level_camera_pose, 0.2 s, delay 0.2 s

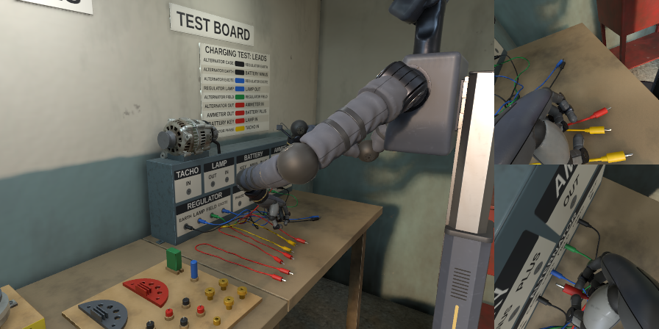R 120 337 1371, -66 67 -34, 37 68 63, 1, tips 18 35 106, 19 57 108, 6 45 63, -10 43 56, -22 42 51. L 122 441 1024, 27 94 -20, -55 -2 -83, 9, tips 17 -30 107, 18 -64 108, 6 -44 74, -10 -40 66, -22 -39 60. Base. Camera 496, 0 21 98, 100 0 0
R530584593434567466537568563001t500500500i500500500m500500500r500500500l500500500 L530610506527594480445498417009t500500500i500500500m500500500r500500500l500500500 B500500500

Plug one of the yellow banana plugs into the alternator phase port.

R526584596429565474544570556000t501511493i502489494l501499500 L534614505522595477428500431009i499500500
